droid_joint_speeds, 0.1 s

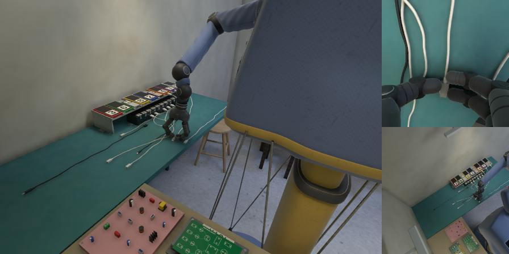R joints 81 40 -123 123 -49 -30 -30, 515 -136 6, 9 15 -98, -97 -22 -12, 7, tips 0 -17 158, 15 10 160, -15 14 160. Torso joints 850. Base. Camera -7 686 629, 40 -77 -49, -87 -49 5

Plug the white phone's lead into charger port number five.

[0.09, 0.08, 0.06, 0.11, -0.13, 0.02, 0.33, 1.00, 0.000, 0.000, 0.000, 0.000, 0.000, 0.000, 0.000, 0.000, 0.000, 0.001, 0.000, 0.000, 0.00]
